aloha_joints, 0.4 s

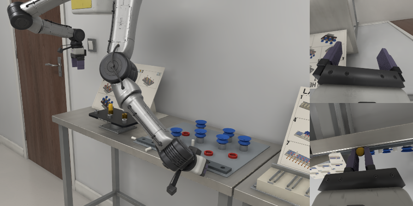R joints -23 13 53 53 93 -71 59, 119 -535 18, 77 29 -57, -35 94 0, 18. L joints -66 18 39 130 44 -76 -16, 24 475 231, 0 0 -100, 0 100 0, 94. Torso joints 674. Base. Camera -477 -1253 489, 49 83 -26, 86 -50 1
[-1.152, 0.318, 0.684, 2.266, 0.768, -1.334, -0.271, 1.00, -0.395, 0.234, 0.933, 0.924, 1.616, -1.244, 1.029, 0.19, 0.674, 0.000, 0.000, 0.000]

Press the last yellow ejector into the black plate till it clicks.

[-1.151, 0.318, 0.683, 2.266, 0.768, -1.335, -0.270, 1.00, -0.461, 0.208, 0.914, 1.119, 1.583, -1.245, 1.154, 0.00, 0.674, 0.000, 0.000, 0.000]
